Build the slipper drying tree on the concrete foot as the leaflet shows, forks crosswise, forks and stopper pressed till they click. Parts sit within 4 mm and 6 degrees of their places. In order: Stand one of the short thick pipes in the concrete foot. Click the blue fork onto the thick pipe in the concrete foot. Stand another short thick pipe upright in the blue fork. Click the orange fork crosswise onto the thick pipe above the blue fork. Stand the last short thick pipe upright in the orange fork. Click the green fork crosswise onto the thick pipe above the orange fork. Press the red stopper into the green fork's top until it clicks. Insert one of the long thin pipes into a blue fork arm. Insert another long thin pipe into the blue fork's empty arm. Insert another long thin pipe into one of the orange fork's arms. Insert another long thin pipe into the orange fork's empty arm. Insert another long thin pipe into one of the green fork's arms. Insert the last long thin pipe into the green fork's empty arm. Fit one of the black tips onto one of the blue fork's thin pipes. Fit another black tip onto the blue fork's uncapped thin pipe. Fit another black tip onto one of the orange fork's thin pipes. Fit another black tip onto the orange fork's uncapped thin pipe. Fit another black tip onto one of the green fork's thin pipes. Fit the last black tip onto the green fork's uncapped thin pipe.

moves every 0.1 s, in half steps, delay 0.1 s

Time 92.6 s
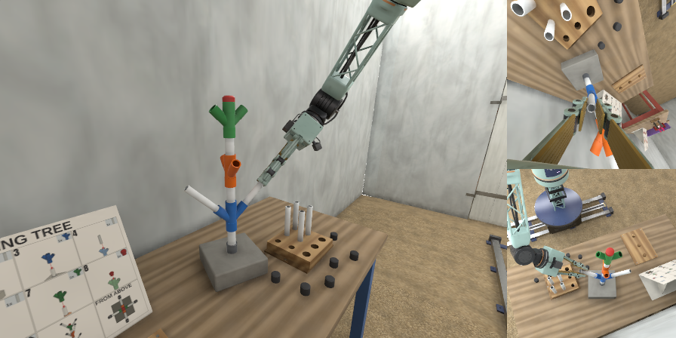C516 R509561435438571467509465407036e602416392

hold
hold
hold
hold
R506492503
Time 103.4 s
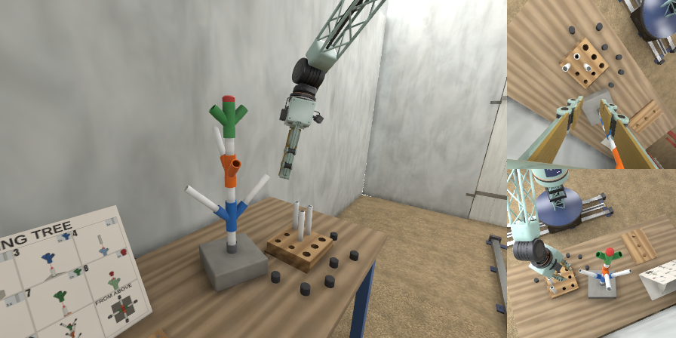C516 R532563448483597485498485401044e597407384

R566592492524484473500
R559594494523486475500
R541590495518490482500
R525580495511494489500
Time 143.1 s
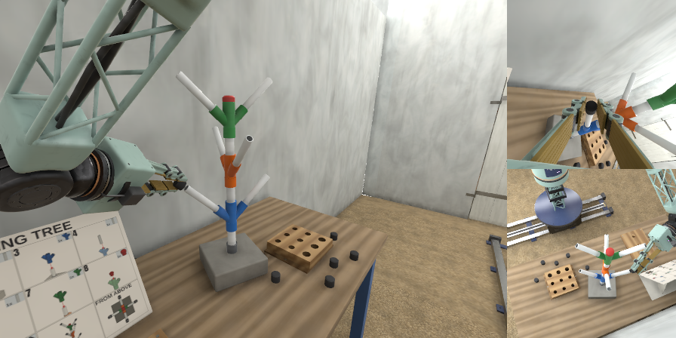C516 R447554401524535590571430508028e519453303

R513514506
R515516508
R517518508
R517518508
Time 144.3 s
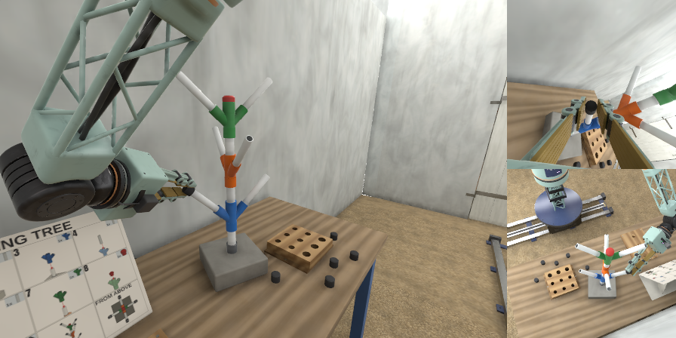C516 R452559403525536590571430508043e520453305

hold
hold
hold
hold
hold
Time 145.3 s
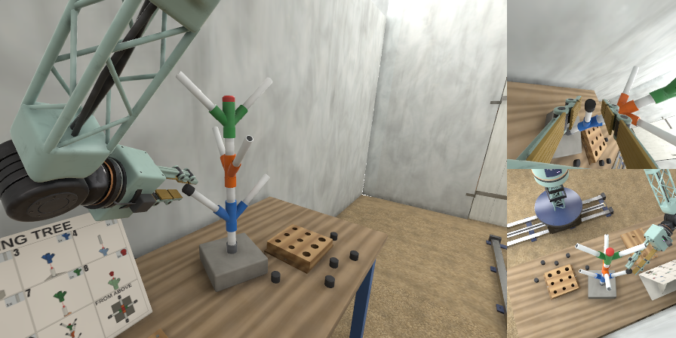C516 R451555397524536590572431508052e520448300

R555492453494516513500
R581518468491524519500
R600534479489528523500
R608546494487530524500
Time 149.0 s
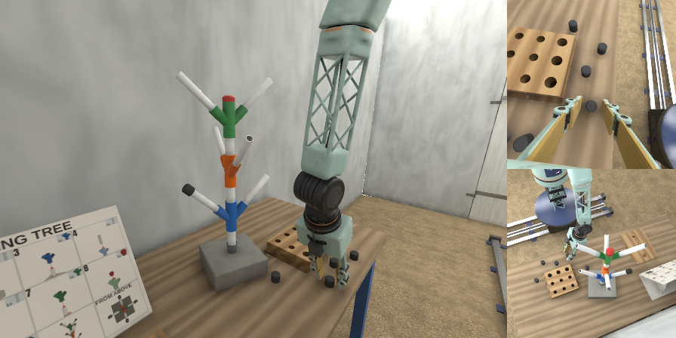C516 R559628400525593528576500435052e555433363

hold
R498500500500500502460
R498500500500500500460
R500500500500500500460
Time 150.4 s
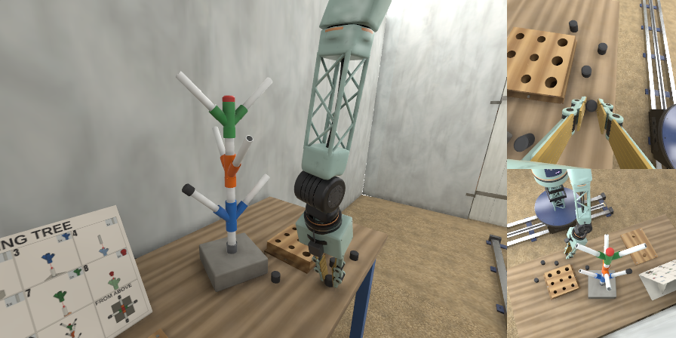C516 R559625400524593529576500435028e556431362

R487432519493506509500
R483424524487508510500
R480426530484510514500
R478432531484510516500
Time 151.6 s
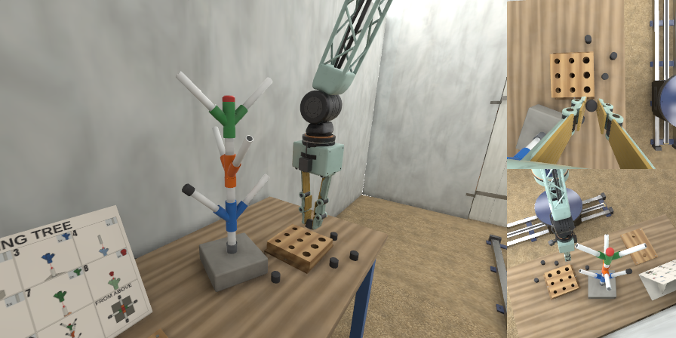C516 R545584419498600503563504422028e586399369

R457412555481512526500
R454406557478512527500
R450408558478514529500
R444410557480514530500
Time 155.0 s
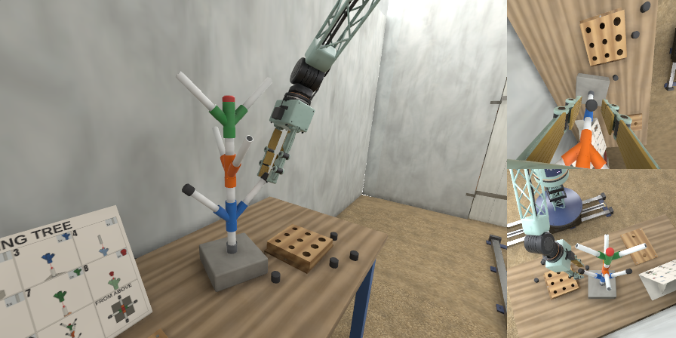C516 R513557437464592482547500412052e595403379

R525472509500500502500
R540478517497500504500
R563502526495498507500
R578528532492498511500
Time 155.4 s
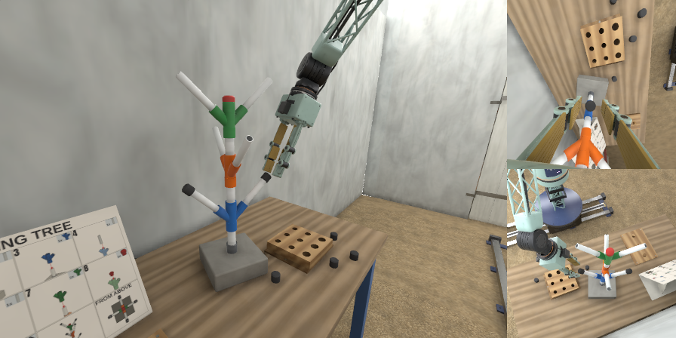C516 R521553440462591481547501412052e601400381

R586552535490496513500
R584560535488496515500
R582566533488496515500
R582568533490496517500
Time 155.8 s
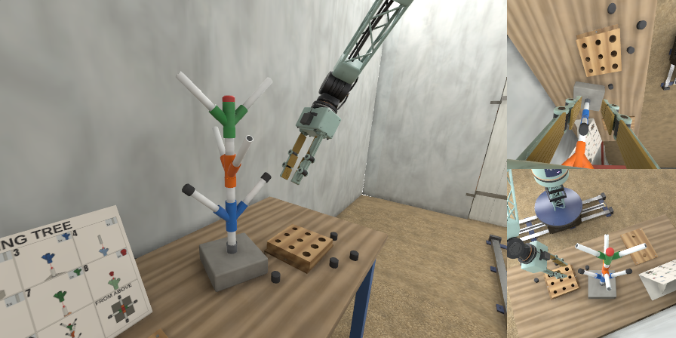C516 R538564447454585473549499413052e613409394

R578570532492496517500
R576572532490496515500
R577572530490498515500
R577574530490498515500
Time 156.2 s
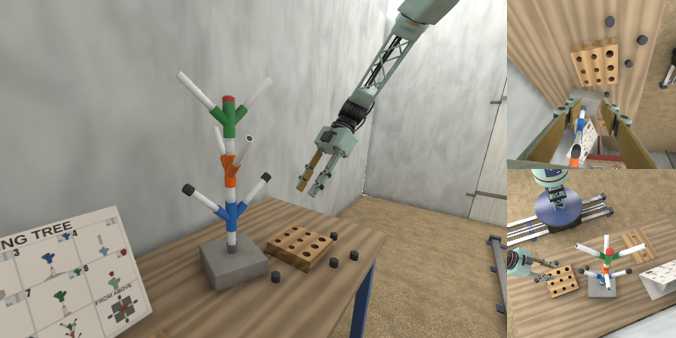C516 R554579454446577466552499415052e625426408

R577574528492498515500
R575576530492498515500
R573578530492498517500
R571580529492498517500
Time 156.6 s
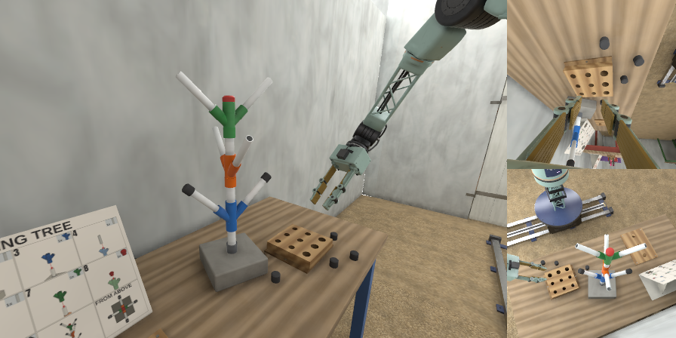C516 R570594460439569460554499416052e638446419

R565582525492498515500
R561580524492498515500
R550576521492498513500
R538568515495500509500
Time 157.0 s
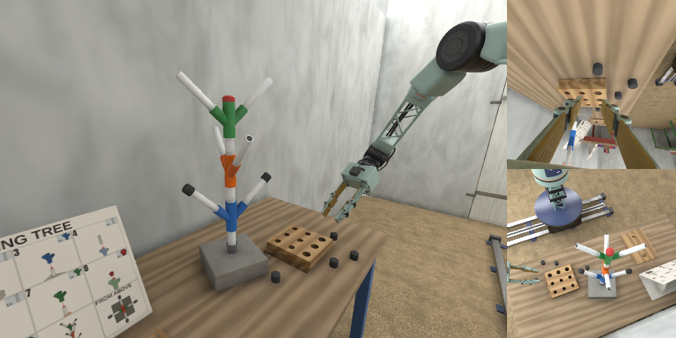C516 R582610465434559454557499418052e650472426

R521552509
R511536506502502502500
R504522503
R502512500
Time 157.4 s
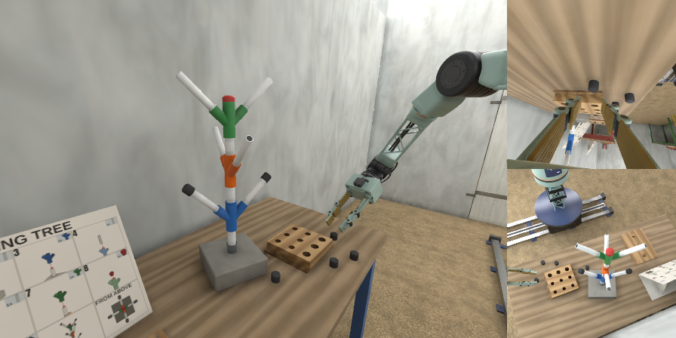C516 R586619467432557453557500418052e653483428

hold
hold
R500500500500500500500
hold
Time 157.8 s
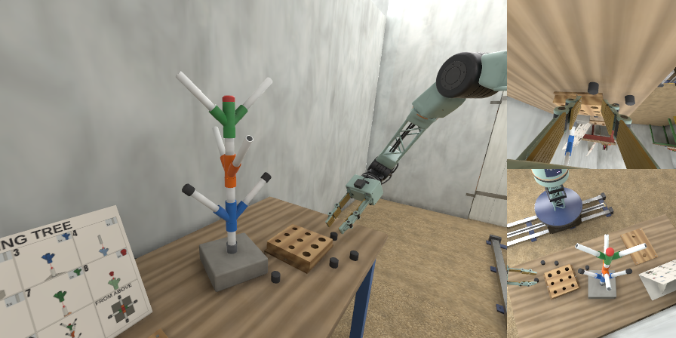C516 R586619466432557454556500417052e653483428

hold
R498510502
R498522502
R500536500
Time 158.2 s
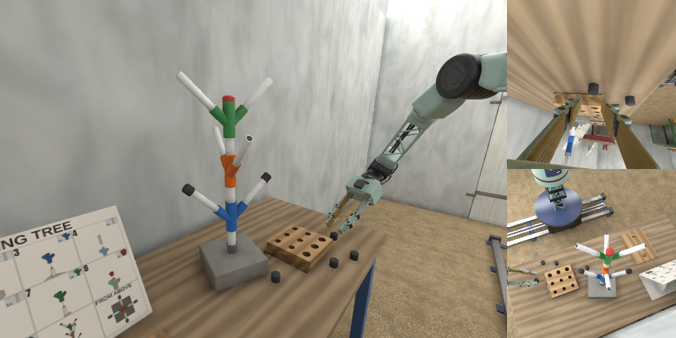C516 R585622467433557453557500418052e653485428

R500540500
R500532500
R500522498
R500508500
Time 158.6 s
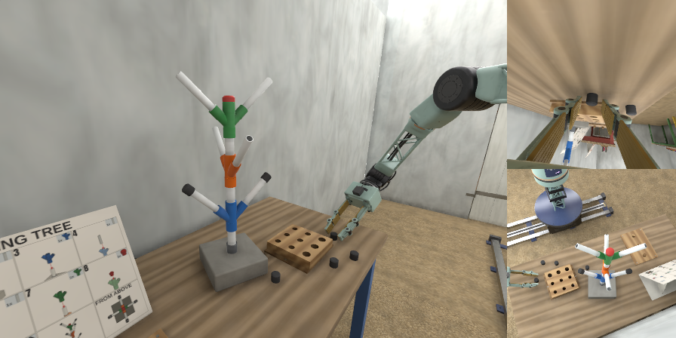C516 R585628466432557453557500418052e653492428

hold
hold
R500498502500500500460
R500500502500500500460
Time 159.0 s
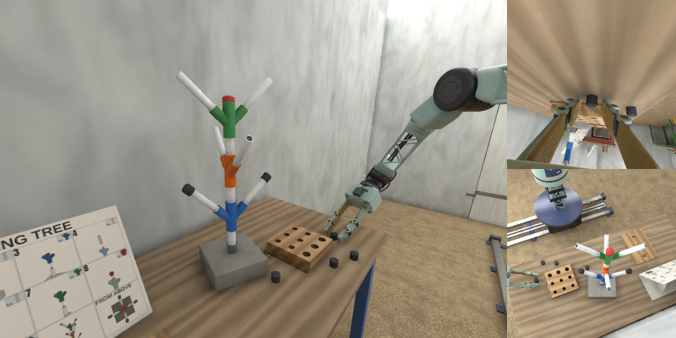C516 R585628467432557453557500418052e653492428

R500500500500500500460
hold
R500500500500500500460
hold
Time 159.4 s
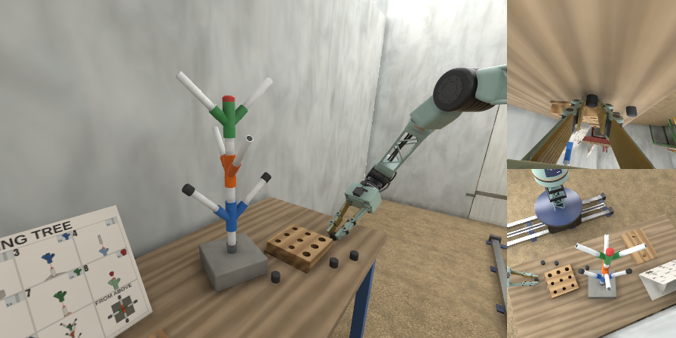C516 R585628467432557453557500418028e653492428

hold
hold
R500490500
R496476499
R484454500500502498500
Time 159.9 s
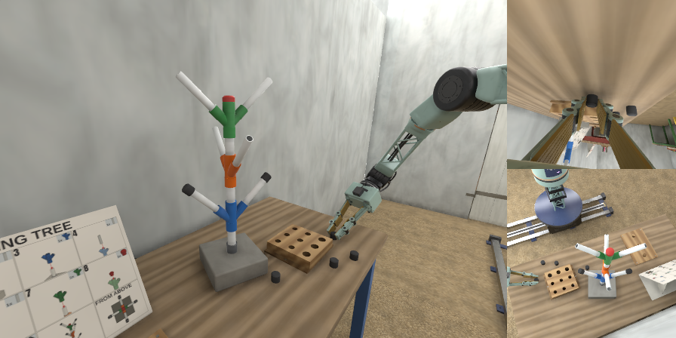C516 R585626467432557454556500417028e653490428

R467436502499504496500
R449422501495508491500
R437414504494514487500
R429412503492518485500
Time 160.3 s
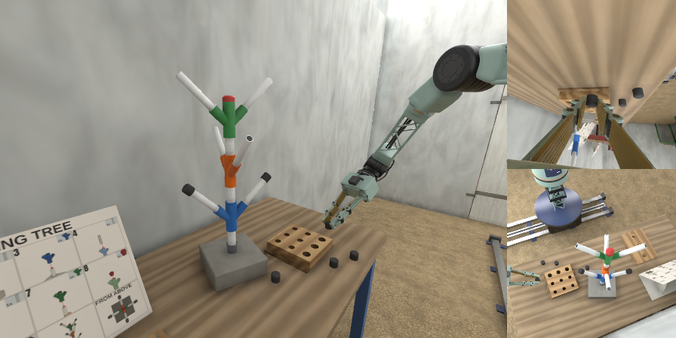C516 R576612467432559457550495414028e647473426

R427412503492520485500
R425416504492520485500
R423416504492520487500
R421418504492520487500
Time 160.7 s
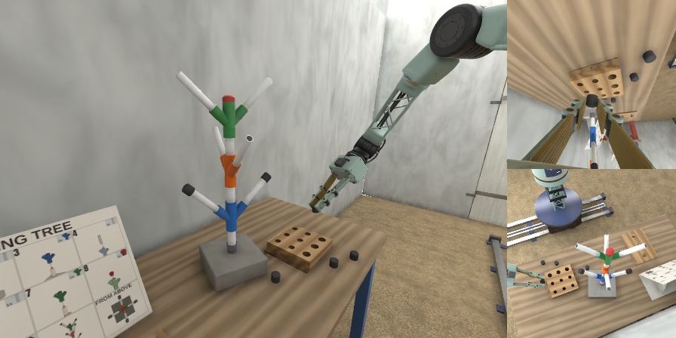C516 R560594468433565464536486408028e636453420

R419418504492522487500
R421420504492522485500
R421420504492522485500
R419420504494522487500
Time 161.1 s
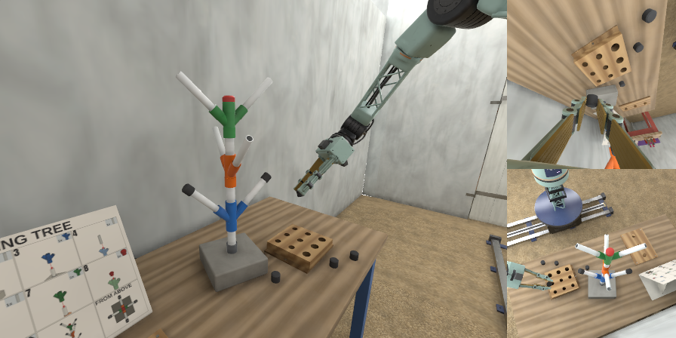C516 R544578468435570470519477405028e626437413

R419422504494522487500
R419422504494522487500
R417422503492522487500
R419422504494522487500
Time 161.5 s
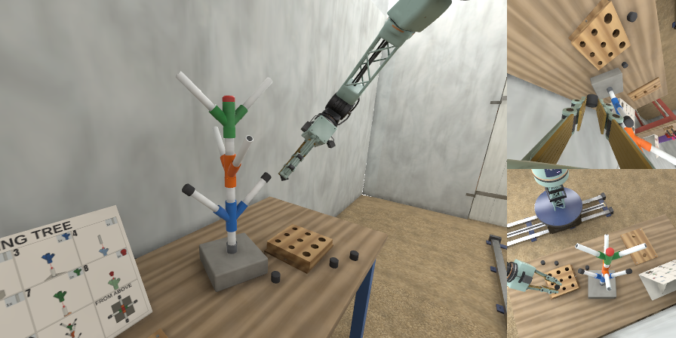C516 R527561469438575476501470405028e616425404

R417422503494522487500
R417422501494522485500
R417422503494522485500
R417424501494522487500
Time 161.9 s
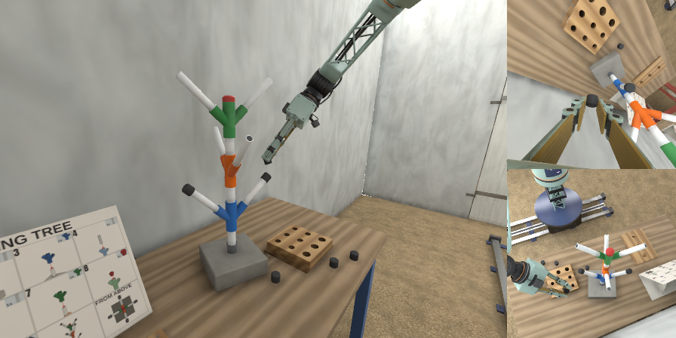C516 R510545470444580481483466407028e605418396

R415424501494522487500
R415424499492522487500
R414424497492522487500
R412428495494522487500
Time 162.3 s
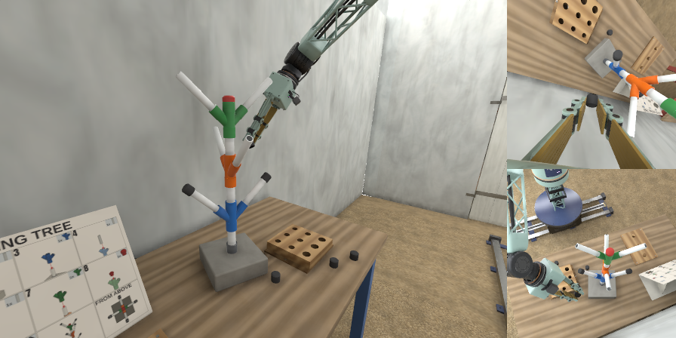C516 R493529469450585484465464414028e595417389

R412428493493522489500
R413430489493524489500
R413436485493522489500
R418446477495518491500
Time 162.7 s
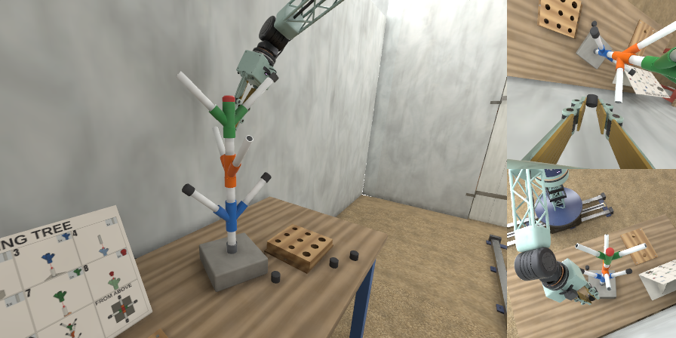C516 R476515467457589488448464423028e583424385

R429460469495514493500
R453484462496508497500
R475504462496504499500
R492516467
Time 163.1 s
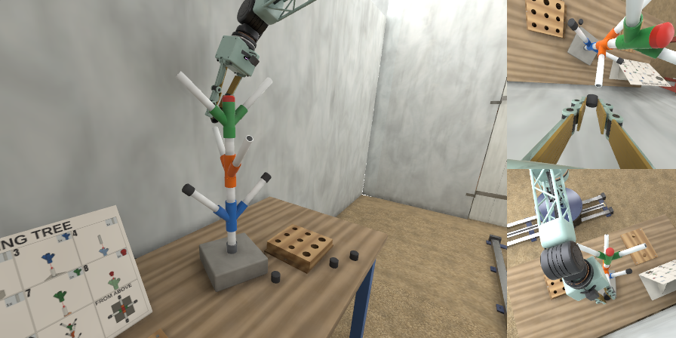C516 R465510460460591489441465427028e576427380

R501518476498502500500
R506512485
R505508493
R503504496
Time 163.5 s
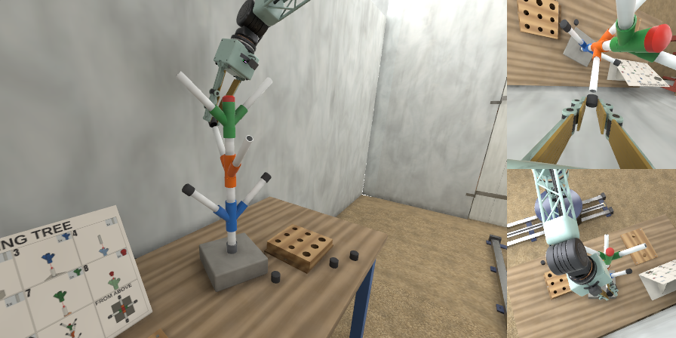C516 R465513456460591488440464428028e576422378

hold
R500500500
hold
hold
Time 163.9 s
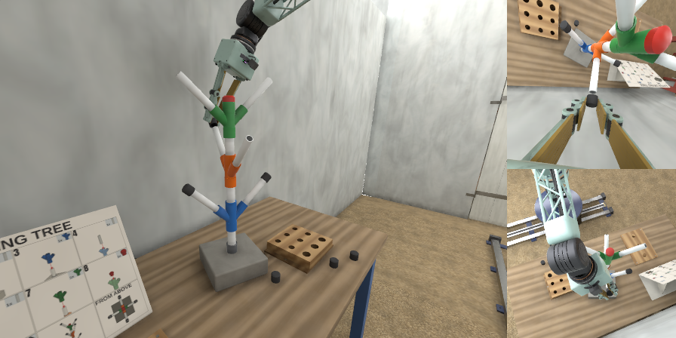C516 R465513456460591488440464428028e576422378

R503504496
R505506495
R505508493502500502500
R505508491
R506510489
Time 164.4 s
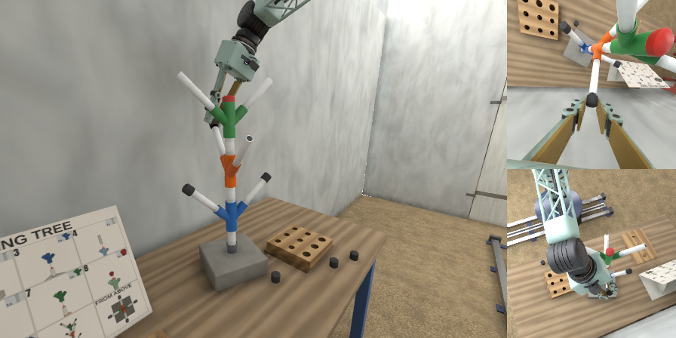C516 R466514455459591488441464428028e577418377

R506514489
R508516485
R510518483
R508514487
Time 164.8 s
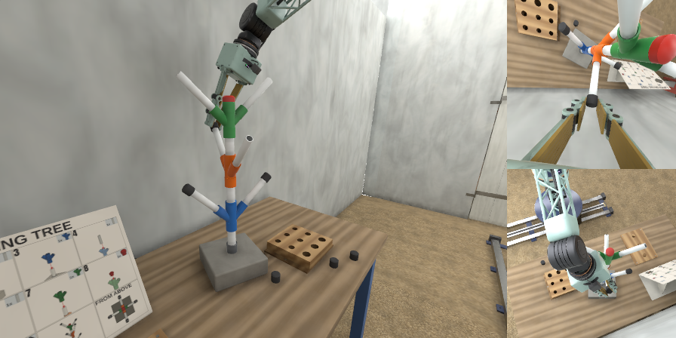C516 R467517452459590489441464428028e578414375

R505510493
R503504496
hold
hold
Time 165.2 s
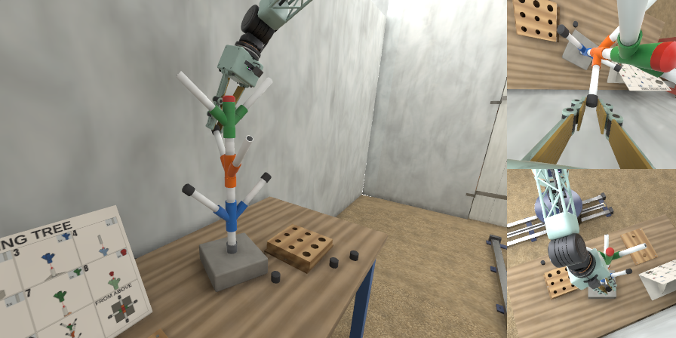C516 R468518451459590489441464428028e579413374

R500504498498500498524
hold
R498504498500500500500
hold
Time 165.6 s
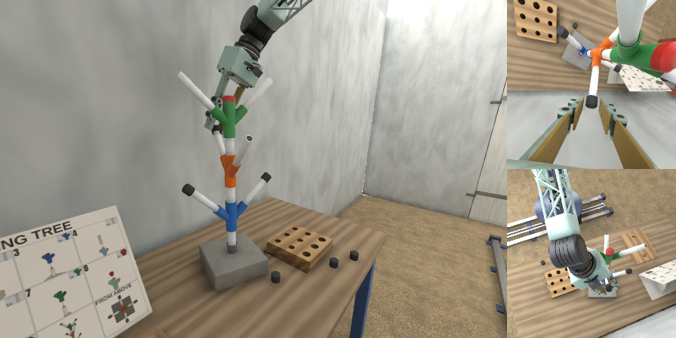C516 R468519451459591488440464428052e578414374

R500498500
hold
hold
hold
hold
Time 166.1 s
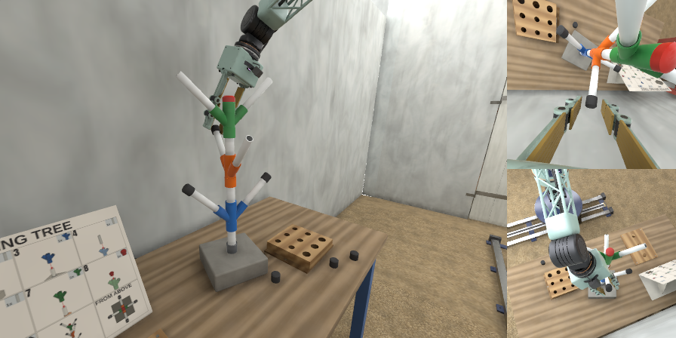C516 R468519451459591489440464428052e579413374

R504490501
R510478503
R524460505
R541452507500500498500
R567462509501500496500
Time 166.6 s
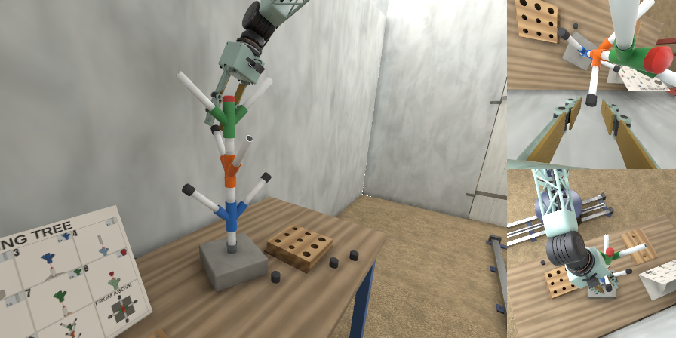C516 R471514451459591489440464428052e582408373

R588486509501500494500
R600514509501498492500
R604532508501498490500
R604548508502498488500
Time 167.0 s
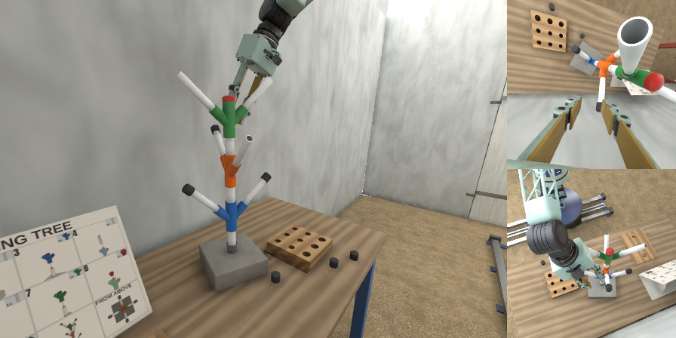C516 R489512453462592490439467428052e592397373

R602554505502500488500
R600560507502500486500
R596562504502498486500
R593568502502498486500
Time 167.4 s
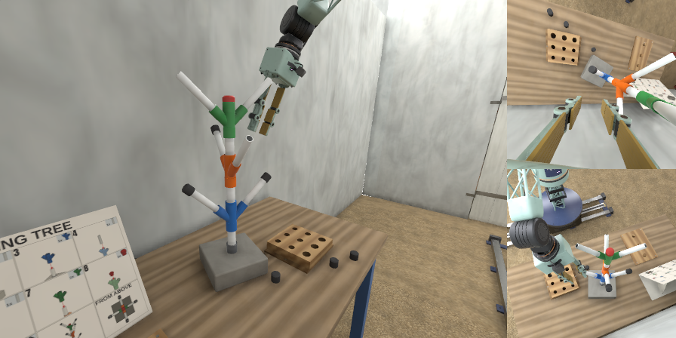C516 R510523455467594492438472427052e599393374

R589576496502498486500
R584580491502500488500
R575584484504500488500
R564590472504500486500
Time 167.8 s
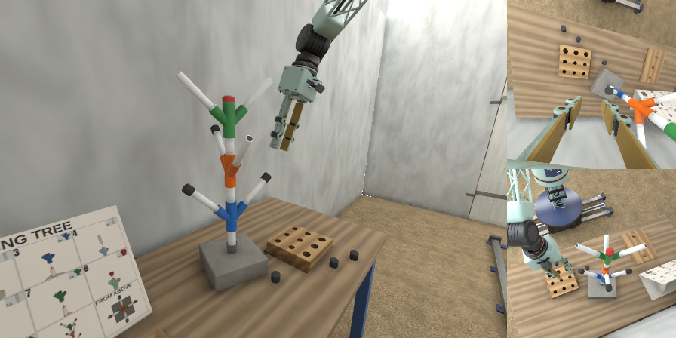C516 R528539454473596492437477426052e604393377

R551594462504500486500
R534598454504498486500
R517596444504498486500
R498594435504500488500
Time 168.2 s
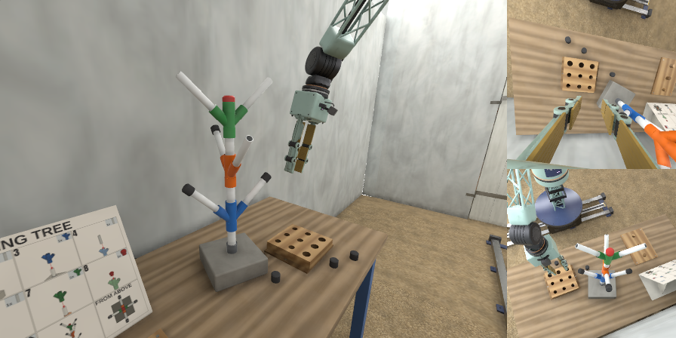C516 R538559446480598495436483425052e601396378

R485590431504500488500
R473584430504500488500
R463580429502498488500
R459578428501498490500
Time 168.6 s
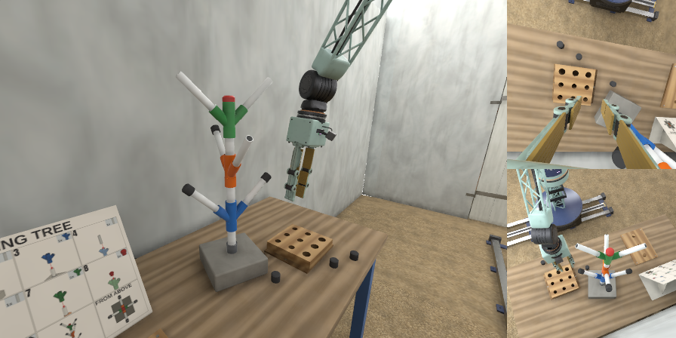C516 R534577432487599496435489425052e589403375

R459582430503500490500
R461582430503500490500
R460584432503500490500
R464590439503498492500
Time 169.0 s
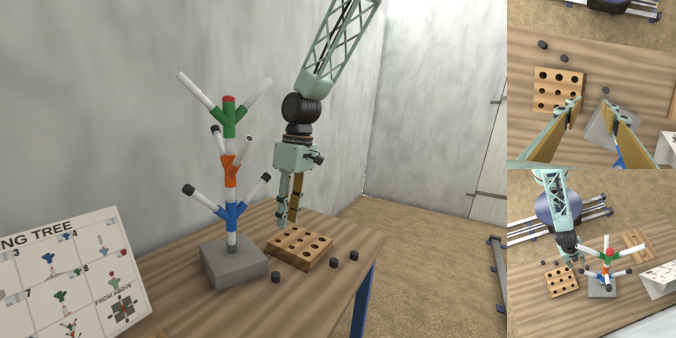C516 R526594417494600498435495424052e574413370

R467590445503498492500
R475584456503500494500
R480576467
R488558480502500500500
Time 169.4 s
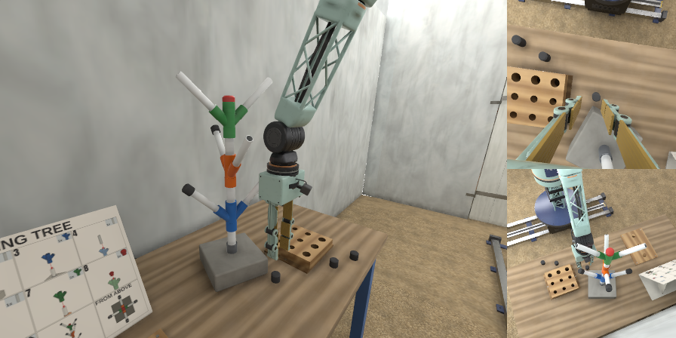C516 R519612407500600500435500424052e562427367

R495542491
R500524498
R500512500
R500504498
